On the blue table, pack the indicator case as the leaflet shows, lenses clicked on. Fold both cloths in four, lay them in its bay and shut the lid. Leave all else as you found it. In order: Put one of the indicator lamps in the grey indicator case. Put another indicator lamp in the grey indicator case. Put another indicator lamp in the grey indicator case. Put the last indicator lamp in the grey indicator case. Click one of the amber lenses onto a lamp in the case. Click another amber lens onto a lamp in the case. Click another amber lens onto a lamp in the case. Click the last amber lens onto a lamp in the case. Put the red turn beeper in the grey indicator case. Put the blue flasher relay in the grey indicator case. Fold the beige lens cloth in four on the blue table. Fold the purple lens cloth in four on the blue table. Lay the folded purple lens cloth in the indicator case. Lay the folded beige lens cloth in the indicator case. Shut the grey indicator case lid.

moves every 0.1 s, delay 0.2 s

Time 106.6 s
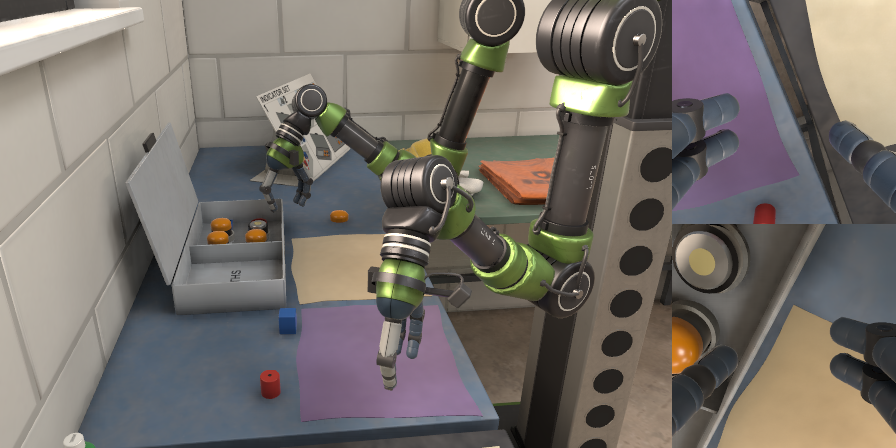C524 R476621557499600500580501560053t500464645i512534647m488534647e564610562 L523616400500600500464500407052t500535646i512466646m488466646e590612448

R538501539500512500500
R538501539500512500500
R538502538501512500500
R536505536501511500500
R533509532501510499500
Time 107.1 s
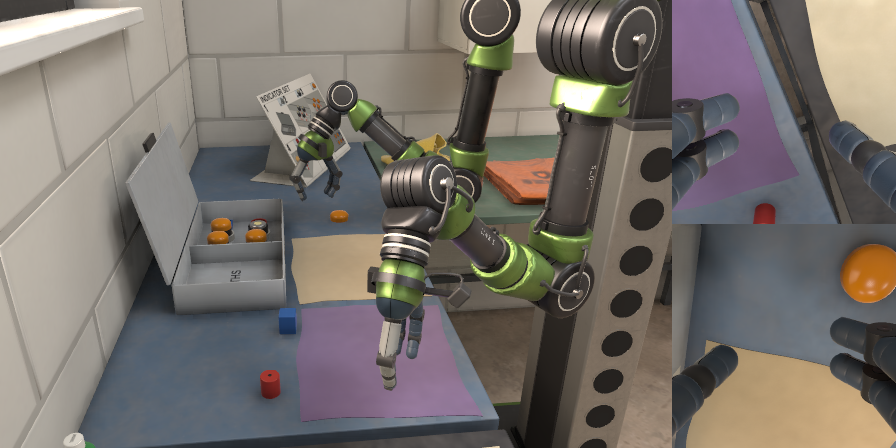C524 R494621576499600500590501543053t500464645i512534647m488534647e581612561 L523616400500600500464500407052t500535646i512466646m488466646e590612448

R523518522500507499500
R513525512
R505526504
R502520501
R501512500
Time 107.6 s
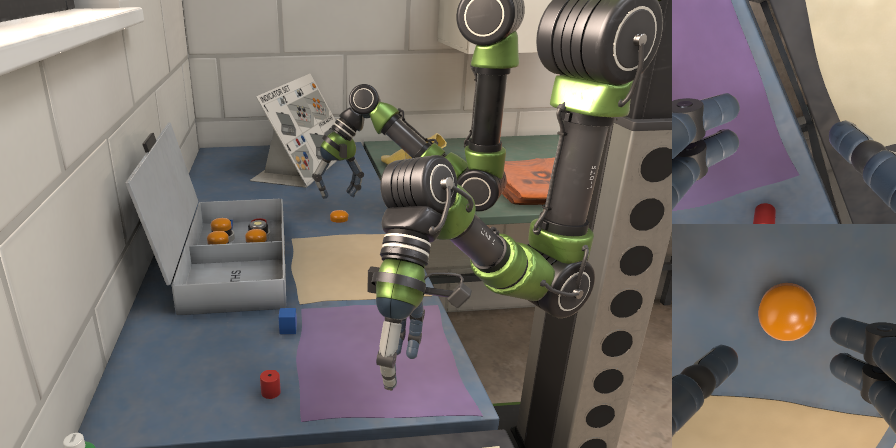C524 R505629587500600499595500533053t500464645i512534647m488534647e590612557 L523616400500600500464500407052t500535646i512466646m488466646e590612448

hold
hold
hold
R500502500t500498500i500503500m500503500
R500505500
R500509500i500502500
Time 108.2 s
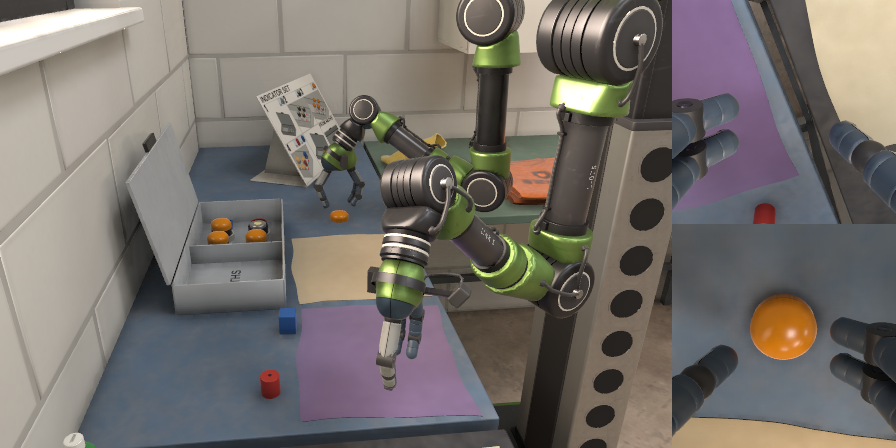C524 R505633587500600500595500533053t500464645i512534647m488534647e591612556 L523616400500600500464500407052t500535646i512466646m488466646e590612448

R501512500m500501500
R501513500
R501514500
R500512500
R500511500
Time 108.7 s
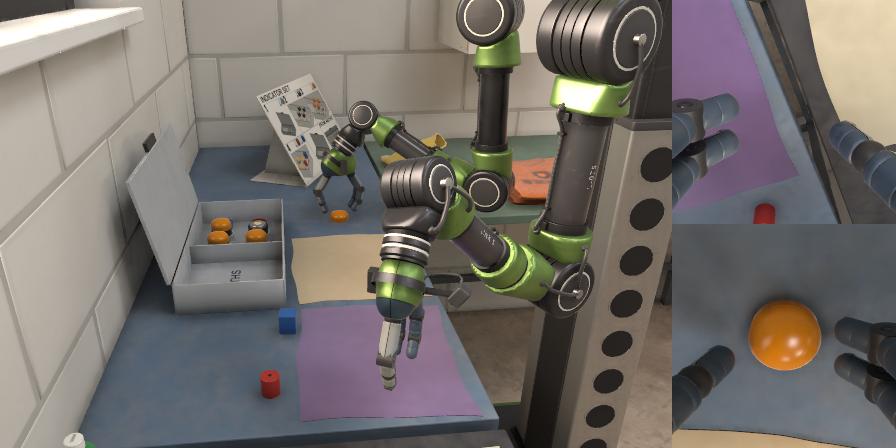C524 R505637587500600500595500533057t500463645i512537647m488537647e593612555 L523616400500600500464500407052t500535646i512466646m488466646e590612448

R500508500501500501500
R501506500
hold
R501501500500500500500
hold
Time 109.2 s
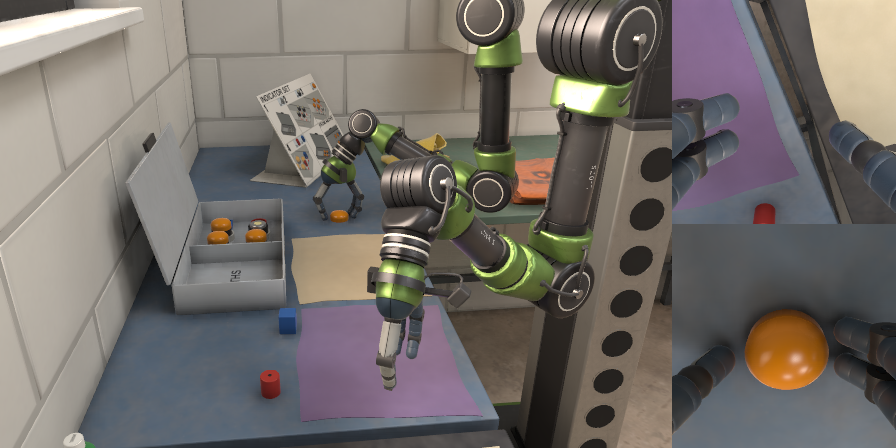C524 R505642587500600501595500533057t500463645i512537647m488537647e594612554 L523616400500600500464500407052t500535646i512466646m488466646e590612448

hold
Rt500505500i500495500m500495500
hold
Rt500505500
Rt500505500i500495500m500495500
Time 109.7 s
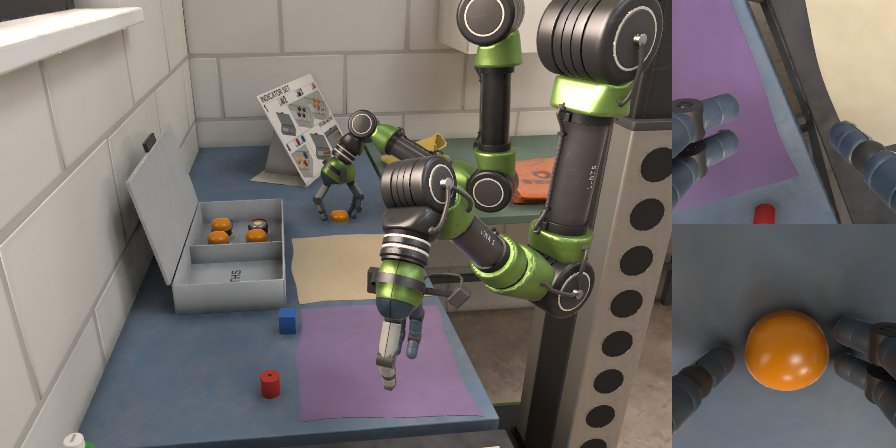C524 R505642587500600501594500533054t500464645i512535647m488536646e594612555 L523616400500600500464500407052t500535646i512466646m488466646e590612448

Rt500505500i500495500m500495500
Rt500505500i500495500m500495500
Rt500505500i500495500m500495500
Rt500501500i500499500m500500501
Rt500508498i500494499m500494499
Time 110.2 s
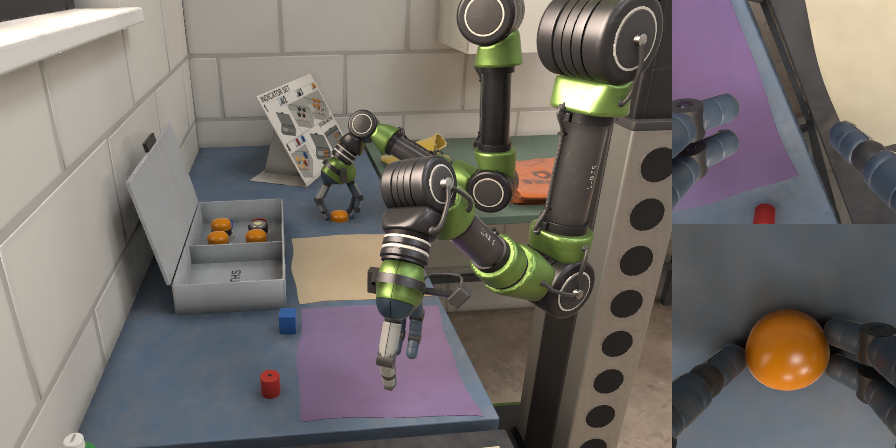C524 R505642587500600501594500533043t500470646i512530647m488530647e594612555 L523616400500600500464500407052t500535646i512466646m488466646e590612448

Rt500516495i500488497m500488497
Rt500522492i500483495m500483495
Ri500482495
Ri500482495m500482495
Rt500520494
hold
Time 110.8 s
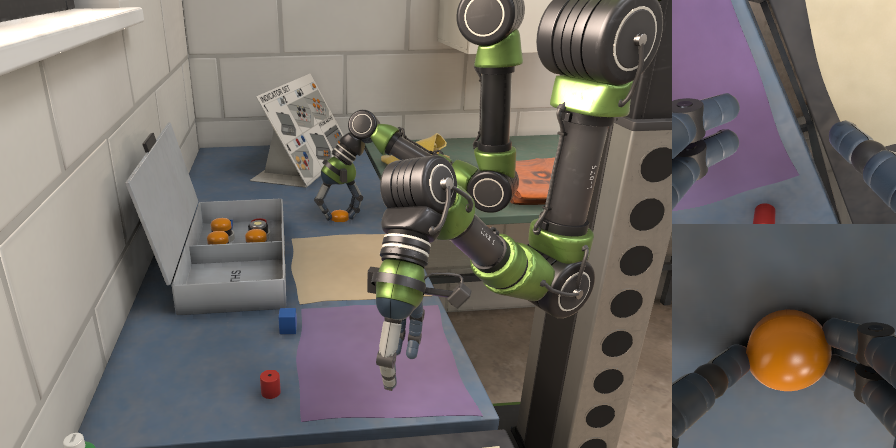C524 R505642587500600501595500533039t500473644i512530646m488529646e594612555 L523616400500600500464500407052t500535646i512466646m488466646e590612448

hold
R501491500
R501480500
R500465500
R500456500
R497454498499499500500
R492459495499497500500
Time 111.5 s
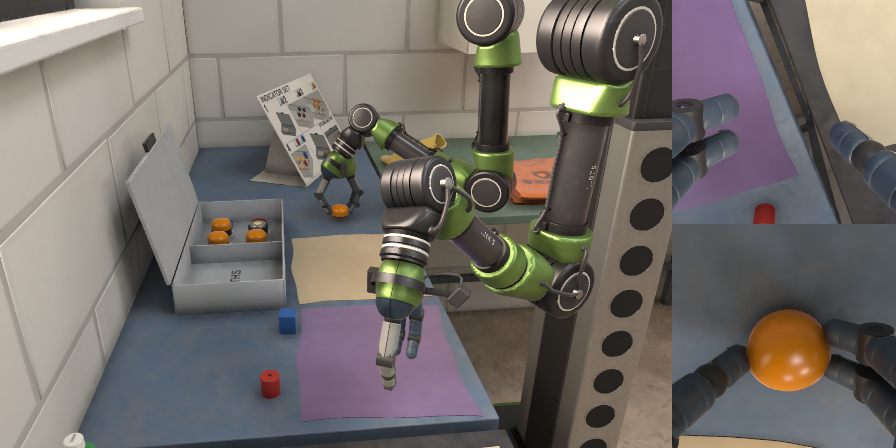C524 R505636587500600501595500533039t500473644i512529646m488529646e593612555 L523616400500600500464500407052t500535646i512466646m488466646e590612448

R480472487499494500500
R468485480500490500500
R460495475500487499500
R457498473500486500500
R457499472499486500500
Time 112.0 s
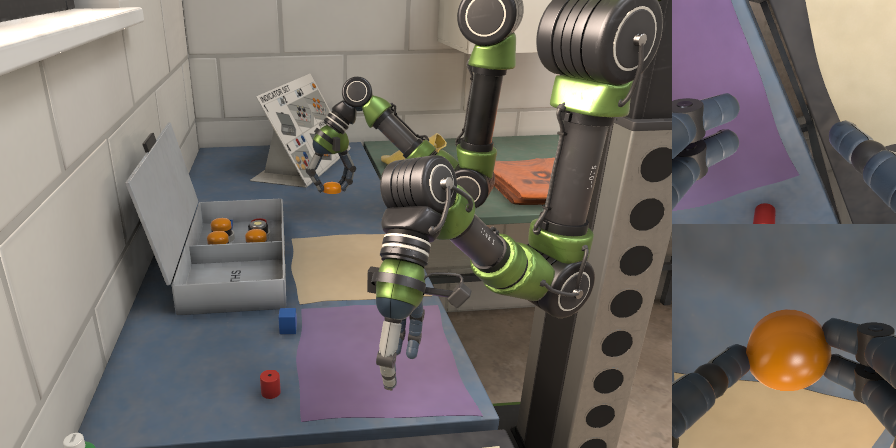C524 R496621582500600500591500541039t500473644i512529646m488529646e578612562 L523616400500600500464500407052t500535646i512466646m488466646e590612448

R457499472499487501500
R457499472499487501500
R457499473500486501500
R456499473500486501500
R457499473500486501500
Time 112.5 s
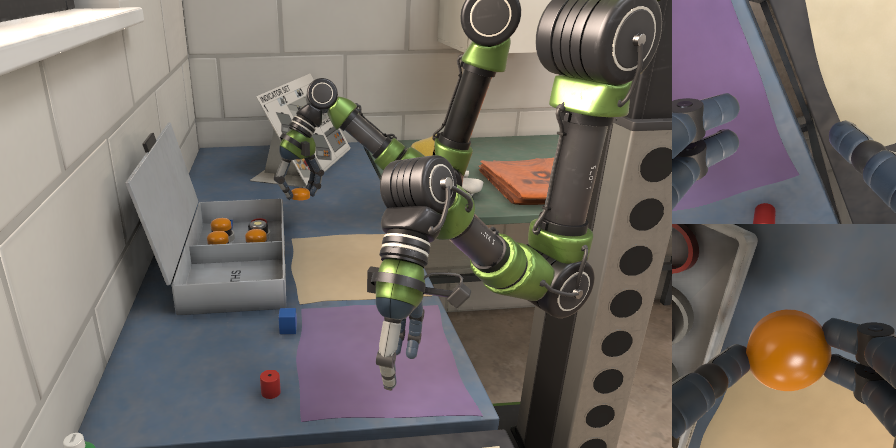C524 R479620571500600500582500557039t500473644i512529646m488529646e564610564 L523616400500600500464500407052t500535646i512466646m488466646e590612448

R459501473499487501500
R463505476499488500500
R474513483500491500500
R485521491
R495522497
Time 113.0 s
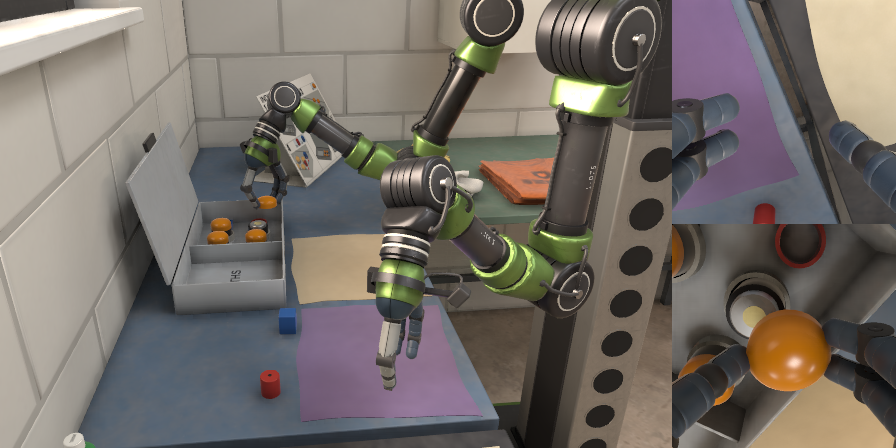C524 R459621559500600500568500573039t500473644i512529646m488529646e548605564 L523616400500600500464500407052t500535646i512466646m488466646e590612448

R499518499
R501510500
R501505500
hold
hold
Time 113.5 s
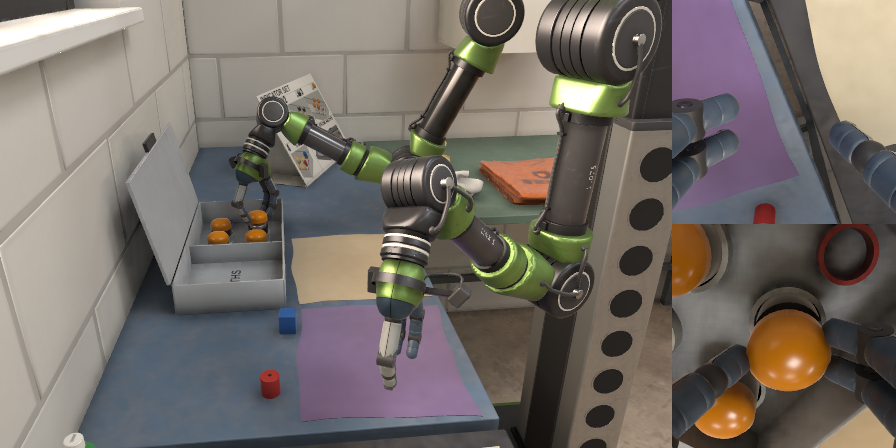C524 R455629557500600500565500576039t500473644i512529646m488529646e547604563 L523616400500600500464500407052t500535646i512466646m488466646e591612448

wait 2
R501500500
R502501500
R502502500
R501502500
R501502500
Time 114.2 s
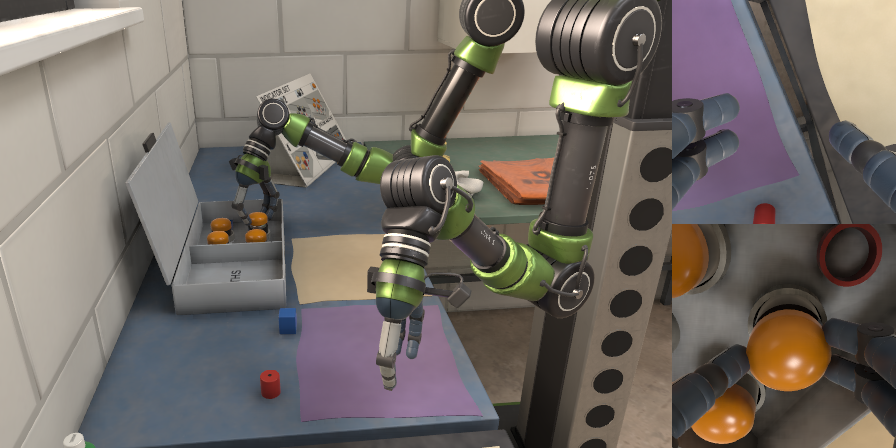C524 R456630557500600500565500576039t500473644i512529646m488529646e548605563 L523616400500600500464500407052t500535646i512466646m488466646e590612448

R501503500
R501503500
R500503500
R500503500
R501503500
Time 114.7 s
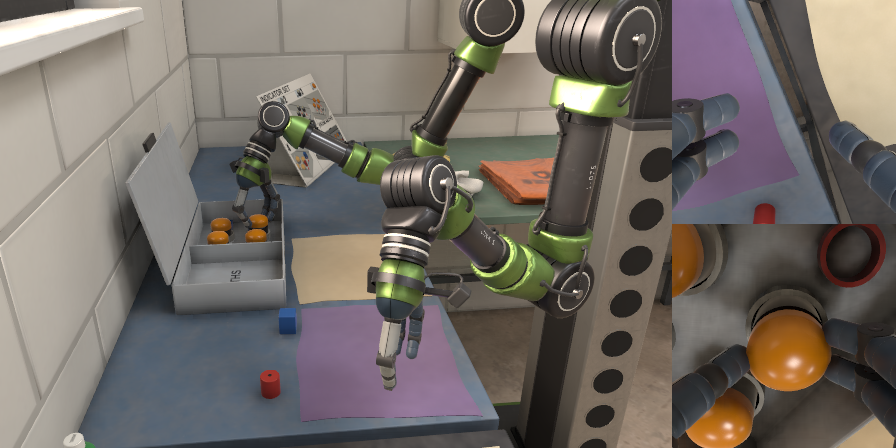C524 R456632557500600500565500576039t500473644i512529646m488529646e548605563 L523616400500600500464500407052t500535646i512466646m488466646e590612448

R501503500
R501503500
R501504500
R501504500
hold
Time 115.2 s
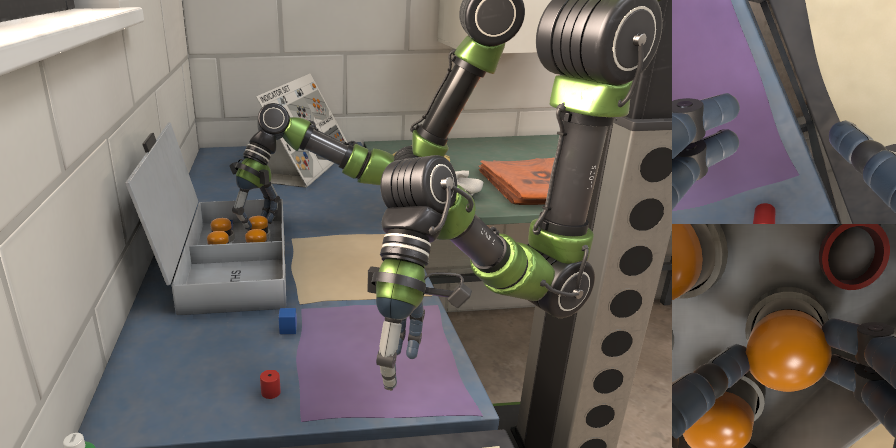C524 R455633557500600500565500576039t500473644i512529646m488529646e548605563 L523616400500600500464500407052t500535646i512466646m488466646e590612448

R500500500
R501500500
hold
hold
hold
hold
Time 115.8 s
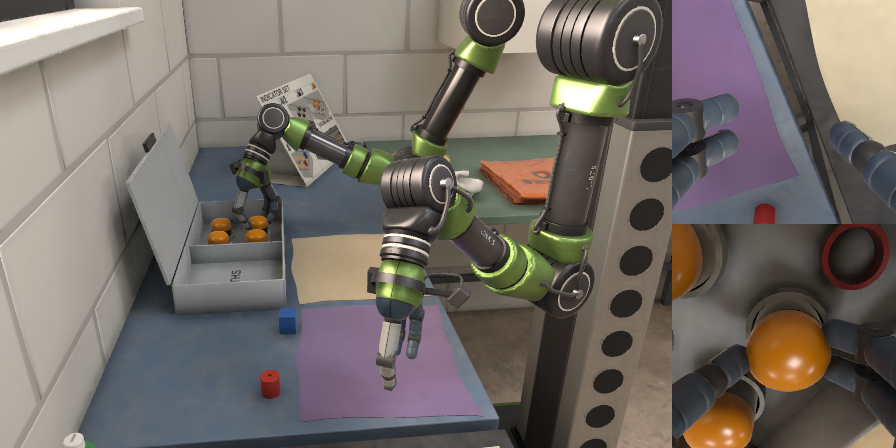C524 R455633557500600500565500576039t500473644i512529646m488529646e548605563 L523616400500600500464500407052t500535646i512466646m488466646e590612448

Rt500522493i500480495m500481495
R501503500t500526490i500476493m500477493
R501505500t500527490
R501507500m500476493
R501507500i500475492
R501508500499500500500
hold
R501508500
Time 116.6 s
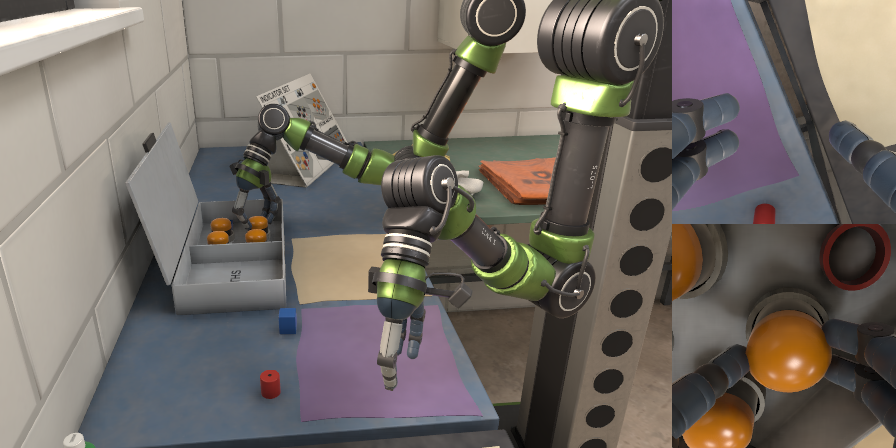C524 R455633557500600500565500576039t500473644i512529646m488529646e548605563 L523616400500600500464500407052t500535646i512466646m488466646e590612448

hold
R501508500
hold
R502509500t500528489i500476493m500477493
hold
R501508500
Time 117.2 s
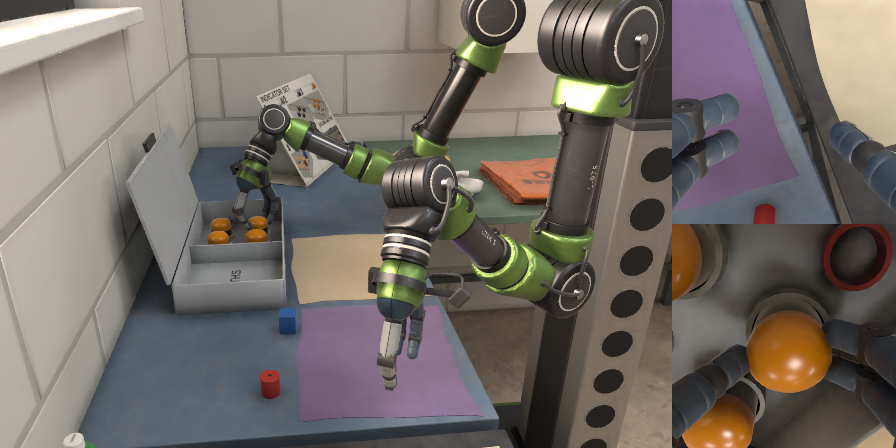C524 R455633557499600500565500576039t500473644i512529646m488529646e548605563 L523616400500600500464500407052t500535646i512466646m488466646e590612448

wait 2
R501505500
R501503500
R501501500
R502498500
R502497500
R501495500
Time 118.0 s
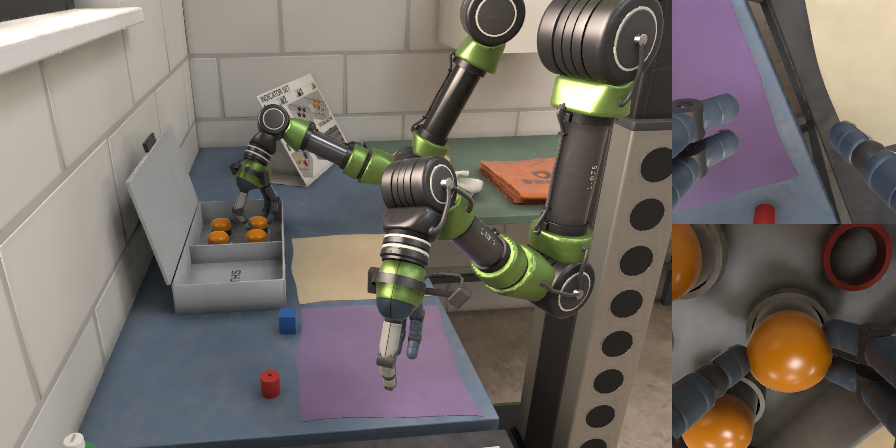C524 R455633557500600500565500576039t500474644i512529646m488529646e548605563 L523616400500600500464500407052t500535646i512466646m488466646e590612448

R501494500
R501494500
R501496500
R501497500
hold
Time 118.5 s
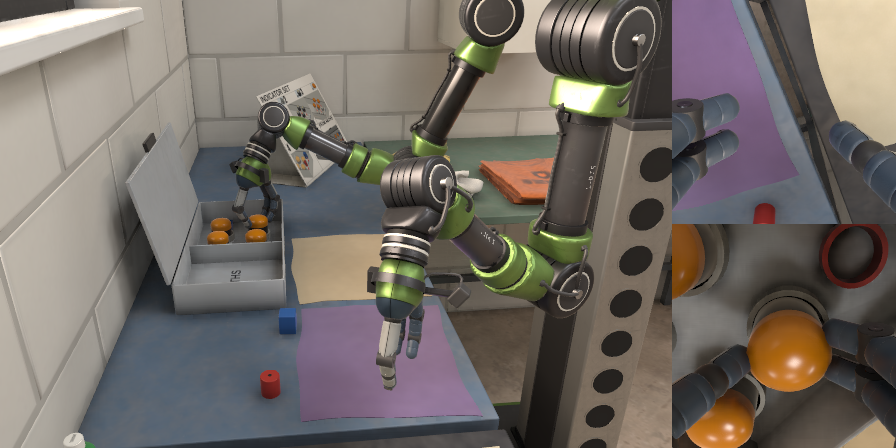C524 R456631557500600500565500576039t500474644i512529646m488529646e548605563 L523616400500600500464500407052t500535646i512466646m488466646e590612448

hold
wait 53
R501501500
R501502500
R501504500
R501503500
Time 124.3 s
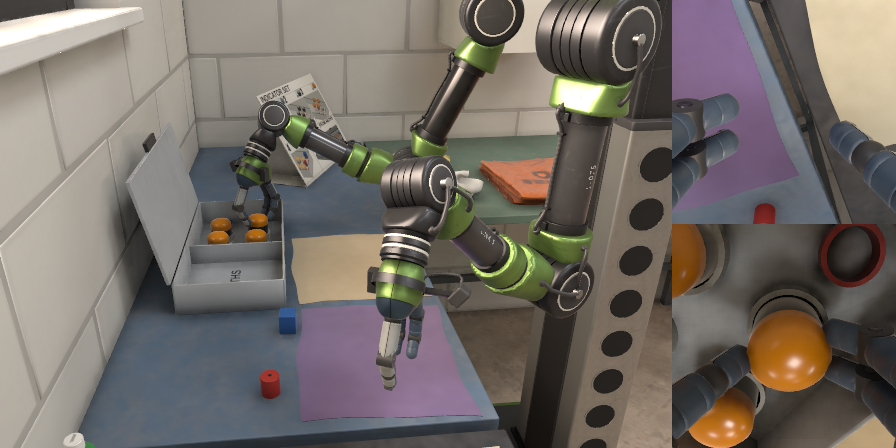C524 R456631557500600500565500576039t500474644i512529646m488529646e548605563 L523616400500600500464500407052t500535646i512466646m488466646e590612448

R501502500
hold
hold
hold
hold
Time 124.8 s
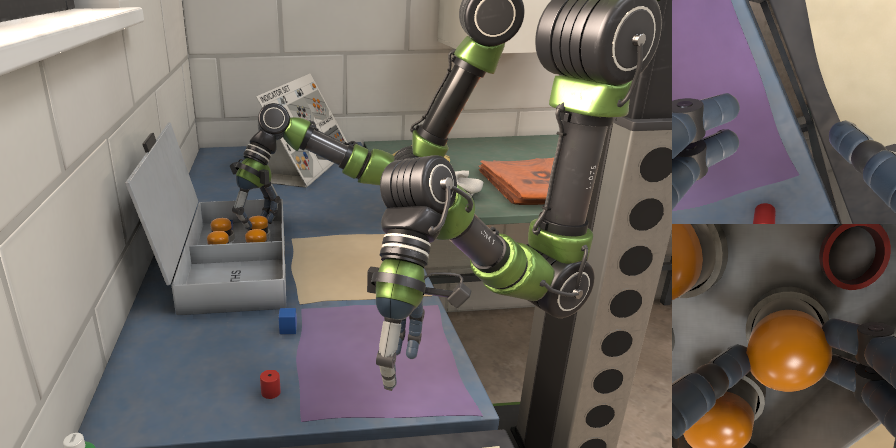C524 R456633557500600500565500576039t500473644i512530646m488529646e549605563 L523616400500600500464500407052t500535646i512466646m488466646e590612448

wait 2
Rt500520494i500483496m500483496
Rt500506498i500495499m500495499
Rt500499500i500501500m500501500
Rt500498500i500502500m500502500
Rt500497500i500503500m500503500
Rt500497500i500503500m500503500
Rt500497500i500503500m500503500
Ri500501500m500501500
Rt500497500
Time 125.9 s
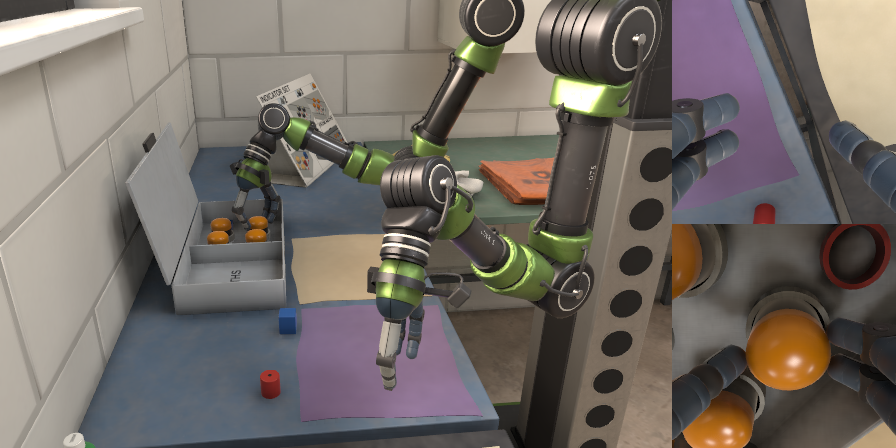C524 R456633557500600500565500576047t500469644i512533646m488533646e549605563 L523616400500600500464500407052t500535646i512466646m488466646e590612448

Rt500497501
hold
Rt500498501m500501500
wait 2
R501490500
R501480499
R501469495
R503466489500499500500
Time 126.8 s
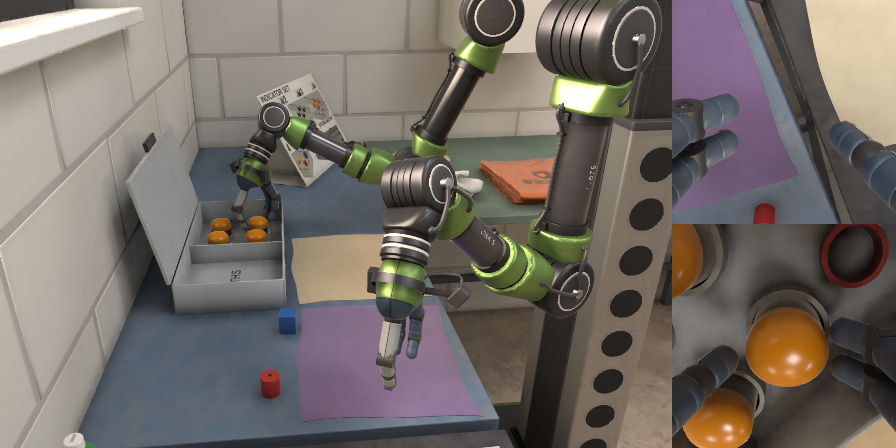C524 R456631557500600500565500576053t500464645i512534646m488535646e548605563 L523616400500600500464500407052t500535646i512466646m488466646e590612448

R505474475500498500500
R507486461500496500500
R508495451500495500500
R509499447500495500500
R510499447500495500500
